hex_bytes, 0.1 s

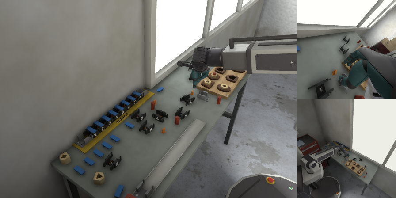R 236 684 1002, 0 100 1, 31 -1 95, 42, tips 15 19 121, 23 76 123, 6 76 123, -9 32 79, -18 32 70. Base. Camera 761, 0 62 79, 100 0 0

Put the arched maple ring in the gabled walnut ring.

8077FF8047FA7FB8008A98008008008008008008008008008008008008008008007DF93E802
